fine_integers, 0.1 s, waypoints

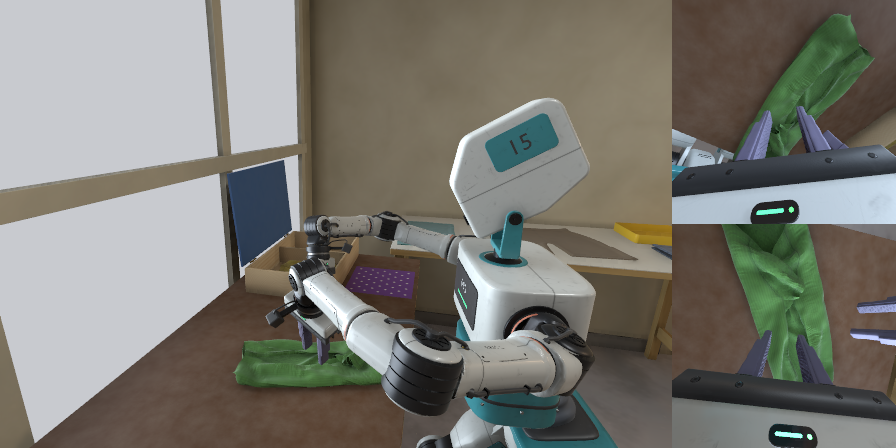R 501 -83 103, -8 31 -95, 26 92 28, 44. L 490 75 110, 3 -40 -92, 79 -56 27, 44. Base. Camera 356 815 631, 11 -96 -27, -99 -12 0
50061,-8285,10317,-3798,-29589,-4569,4375,48995,7468,11037,24681,12075,-2133,4405,0,0,0

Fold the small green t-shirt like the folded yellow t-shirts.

50961,-8523,10396,-5001,-29268,-4558,4375,49972,7307,11134,24440,12673,-2218,4405,5,-1,0
